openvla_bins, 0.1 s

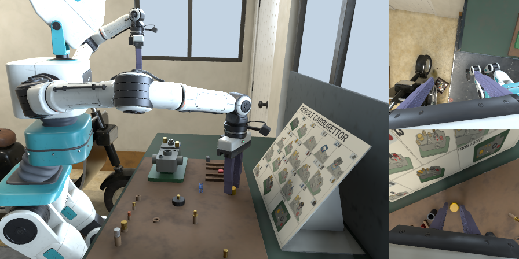R 115 175 865, -2 96 29, -57 23 -79, 38. L -282 -302 1424, -2 96 29, 22 29 -93, 128. Base. Camera 455, 2 -96 -29

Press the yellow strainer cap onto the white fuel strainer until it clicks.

128 128 128 128 128 128 66 128 128 128 128 128 128 255 128 128 128
